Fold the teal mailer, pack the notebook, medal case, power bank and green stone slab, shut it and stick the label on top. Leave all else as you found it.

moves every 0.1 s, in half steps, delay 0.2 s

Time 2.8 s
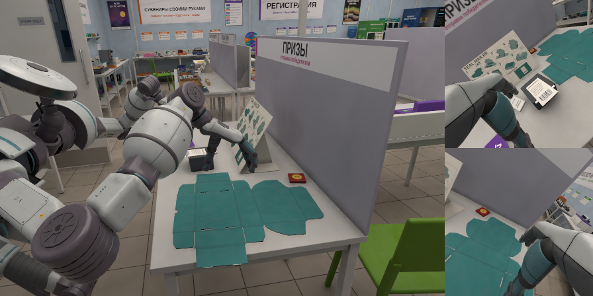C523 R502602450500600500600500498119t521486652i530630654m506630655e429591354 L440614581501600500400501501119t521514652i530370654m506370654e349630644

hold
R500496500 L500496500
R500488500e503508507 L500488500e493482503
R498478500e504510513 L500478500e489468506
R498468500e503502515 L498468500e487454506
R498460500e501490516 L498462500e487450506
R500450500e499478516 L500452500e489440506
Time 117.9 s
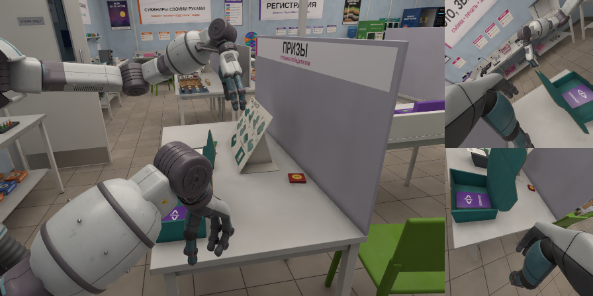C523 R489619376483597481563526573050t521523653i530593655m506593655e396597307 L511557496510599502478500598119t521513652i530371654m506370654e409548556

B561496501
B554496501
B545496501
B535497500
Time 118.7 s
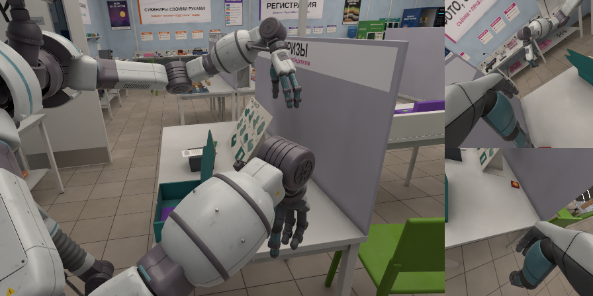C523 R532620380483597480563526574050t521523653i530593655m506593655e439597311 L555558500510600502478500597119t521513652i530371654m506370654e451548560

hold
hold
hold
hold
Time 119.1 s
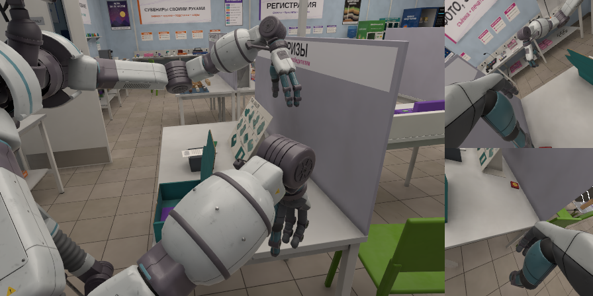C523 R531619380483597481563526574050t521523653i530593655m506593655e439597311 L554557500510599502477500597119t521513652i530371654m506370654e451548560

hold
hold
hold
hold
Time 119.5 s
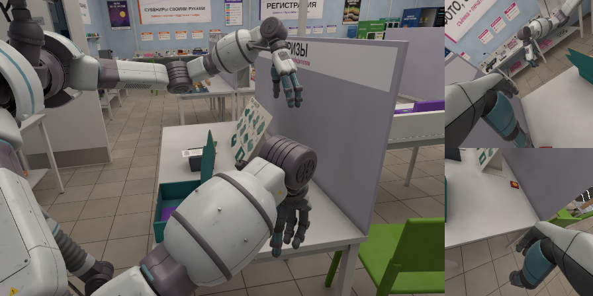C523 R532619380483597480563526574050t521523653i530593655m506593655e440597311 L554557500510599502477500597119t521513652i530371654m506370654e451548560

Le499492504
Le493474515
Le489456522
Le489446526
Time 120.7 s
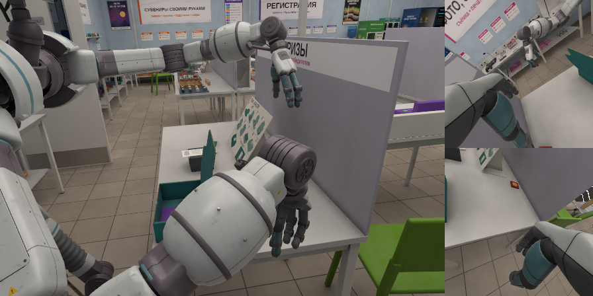C523 R532619380483597480563526574050t521523653i530593655m506593655e440597311 L554557500510599503477500597119t521513652i530371654m506370654e447526568

L500502500
hold
hold
hold
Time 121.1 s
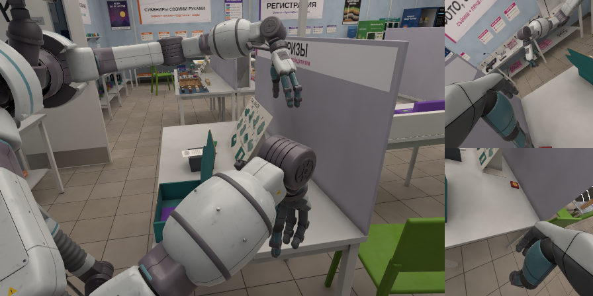C523 R532619380483597481563526574050t521523653i530593655m506593655e440597311 L554557500510599502477500597119t521513652i530371654m506370654e446521569

L507526507496472499500i500504501m500501500
L516550513494444499500t500497501i500508501m500505500e464510536
L520570520492428498500t500493501i500511501m500508500e459510541
L520564520490428498500t500490501i500511500m500510500e462502535
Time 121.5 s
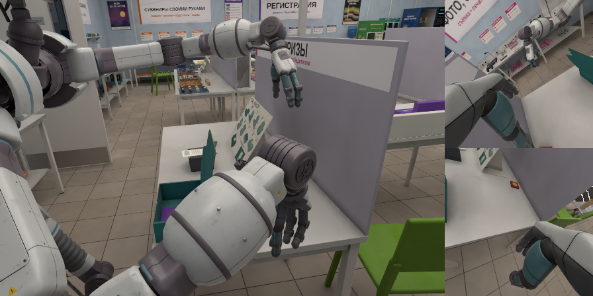C523 R532619380483597481563526574050t521523653i530593655m506593655e440597311 L555560500510600502466501594119t521513652i530374654m506371654e443522572

L519566518490428498500t500490500i500505500m500510500
L519564516491426496500t500496500i500503500m500505500
L519566516493426496500t500496500m500505500e485512513
L519568516493428496500t500498500m500501500e495530505
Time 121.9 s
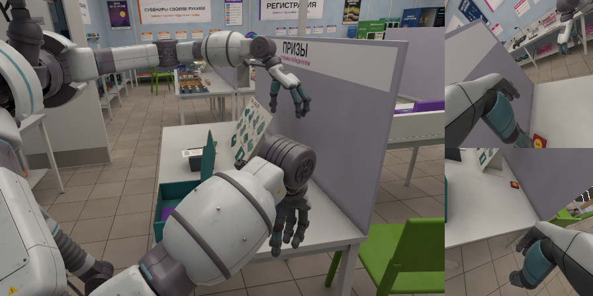C523 R532619381483597481563526574050t521523653i530593655m506593655e440597311 L559572504509600501429505570098t521502653i530386655m506382654e438522576

L521568518492428498500t500494500i500504500m500502500
L523568519493426496500t500499500i500501500
L521566516493426496500t500497500i500502500m500502500
L520568514493426496500t500501500i500498500m500501500
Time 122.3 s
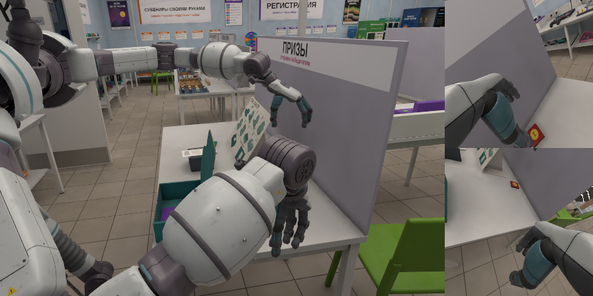C523 R532619380483597481563526574050t521523653i530593655m506593655e440597311 L563585507509600499404509527091t521498653i530388655m506385654e437527577

L521566516494426499500e536536464
L521568518494426499500t500501500e541534455
L521566516494428499500e545536450
L521566516494426499500e546540442
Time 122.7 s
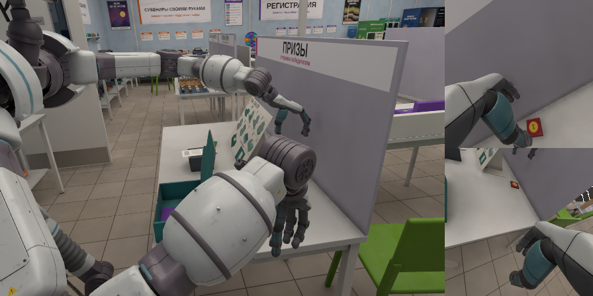C523 R532619380483597480563526574050t521523653i530593655m506593655e440597311 L568598511510599498403510476090t521497653i530387655m506387654e442534572

L521568516494426499500e550544434
L521568516494426499500e549544428
L521568516494426499500e548546420
L521568516496426499500e548546412
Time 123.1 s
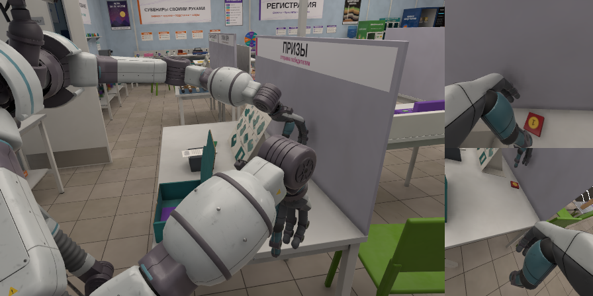C523 R532619380483597480563526574050t521523653i530593655m506593655e440597311 L572611514512599497427507431090t521497653i530387655m506387654e451542562

L521568516496426499500e547548405
L519564516496432501500e544544403
L512542511496454499500
hold
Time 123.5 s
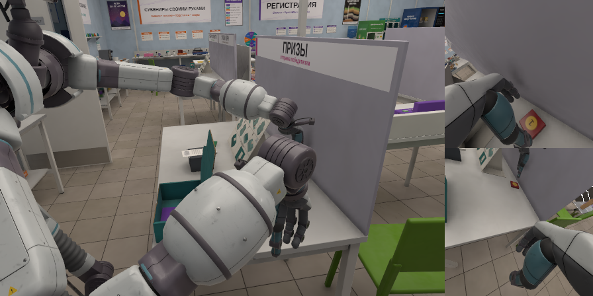C523 R532619380483597480563526574050t521523653i530593655m506593655e440597311 L577626518514599498476501403090t522497653i530387655m506387654e462553541

hold
L498498500502500500500
hold
hold
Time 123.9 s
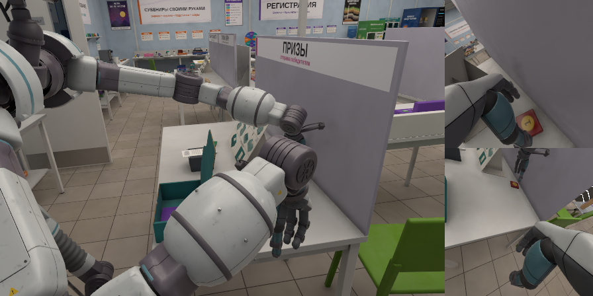C523 R532619380483597480563526574050t521523653i530593655m506593655e440597311 L578630519514599498490500401090t522497653i530387655m506387654e463555537

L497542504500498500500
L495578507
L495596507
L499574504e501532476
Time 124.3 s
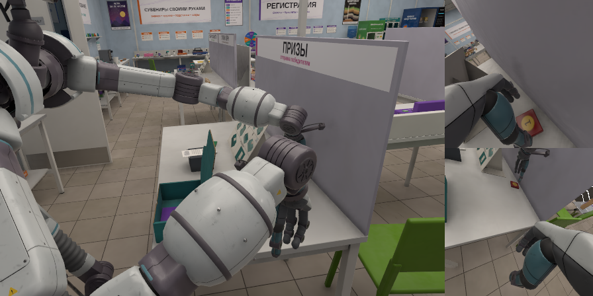C523 R532619380483597481563526574050t521523653i530593655m506593655e440597311 L578634520514599499491500400090t522497653i530387655m506387654e463559535

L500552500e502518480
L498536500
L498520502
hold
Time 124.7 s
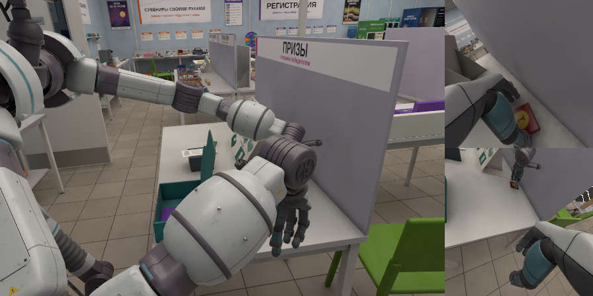C523 R532619380483597480563526574050t521523653i530593655m506593655e440597311 L578648520514599499491500400091t521498653i530387655m506387654e463563531

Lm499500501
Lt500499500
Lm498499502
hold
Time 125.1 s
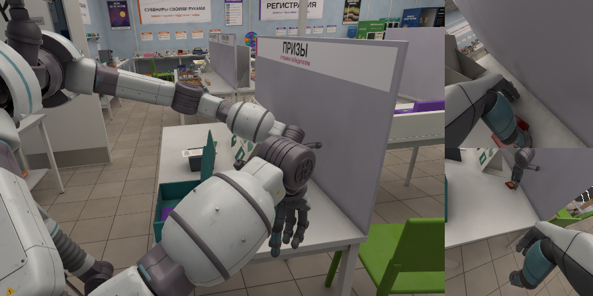C523 R532619380483597481563526574050t521523653i530593655m506593655e440597311 L578648520514599500491502400090t521498653i530387655m507387653e463564530

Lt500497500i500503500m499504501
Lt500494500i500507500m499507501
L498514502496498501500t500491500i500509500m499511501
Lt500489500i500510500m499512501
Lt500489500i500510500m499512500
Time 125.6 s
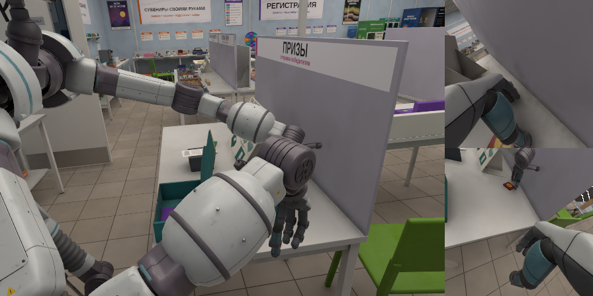C523 R532619380483597481563526574050t521523653i530593655m506593655e440597311 L578648521514599501490502400086t522495653i530390655m507388654e463564530

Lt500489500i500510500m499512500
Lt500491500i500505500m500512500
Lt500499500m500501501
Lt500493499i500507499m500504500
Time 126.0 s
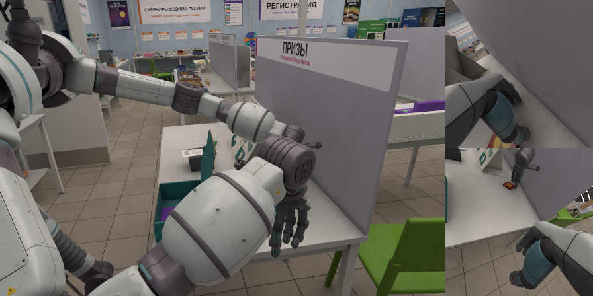C523 R532619380483597481563526574050t521523653i530593655m506593655e440597311 L578648521514599501491502400061t522482653i530405655m506398654e463564530

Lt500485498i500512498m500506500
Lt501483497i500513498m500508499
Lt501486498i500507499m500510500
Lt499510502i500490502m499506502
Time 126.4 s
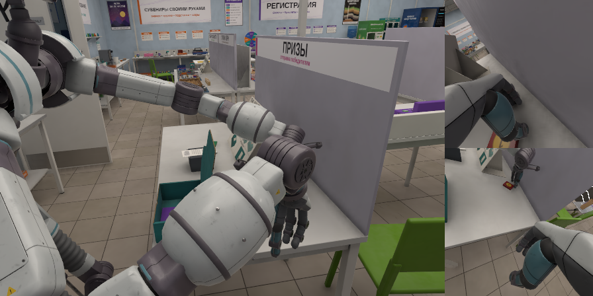C523 R532619380483597481563526574050t521523653i530593655m506593655e440597311 L578648521514599501491502400048t522474653i530412654m506400654e463564530

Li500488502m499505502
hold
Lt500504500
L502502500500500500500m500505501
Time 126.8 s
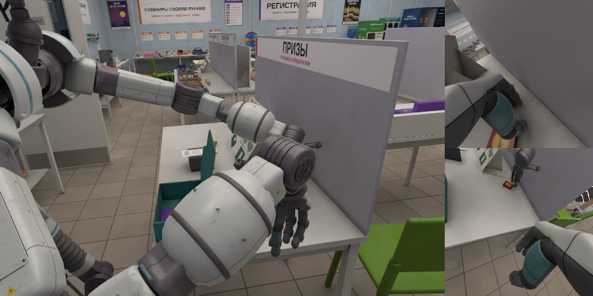C523 R532619380483597481563526574050t521523653i530593655m506593655e440597311 L578648521514599501491502400049t521475653i530408655m506405654e464564530

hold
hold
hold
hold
